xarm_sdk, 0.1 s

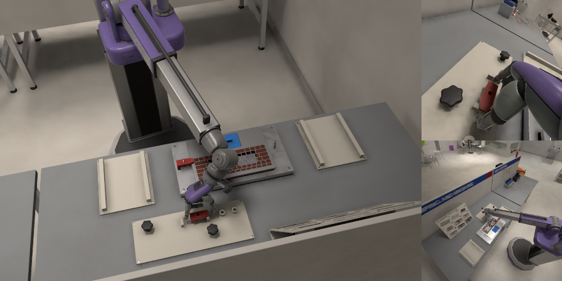R 873 -6 39, 26 -4 -96, -16 -99 0, 49, tips 15 1 122, 15 93 121, 6 36 87, -8 31 78, -18 32 70. Base. Camera 1583 -179 1283, -62 20 -76, 36 93 -4
arm.set_servo_cartesian([872.6, -6.4, 39.1, -179.8, -15.2, -9.0])
arm.set_gripper_position(443)
arm.move_thumb(15.2, 1.3, 122.3)
arm.move_index(15.2, 93.4, 121.4)
arm.move_middle(6.4, 36.2, 86.7)
arm.move_ring(-8.2, 31.5, 78.0)
arm.move_little(-18.4, 32.3, 70.4)
base.move(0.0, 0.0, 0.0)

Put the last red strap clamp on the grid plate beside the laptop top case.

arm.set_servo_cartesian([872.0, -6.3, 38.8, -179.8, -15.2, -9.0])
arm.set_gripper_position(420)
arm.move_thumb(15.2, 4.3, 121.8)
arm.move_index(15.2, 89.9, 121.9)
arm.move_middle(6.4, 36.5, 86.2)
arm.move_ring(-8.2, 31.4, 77.7)
arm.move_little(-18.2, 32.4, 70.8)
base.move(0.2, -0.1, 0.0)
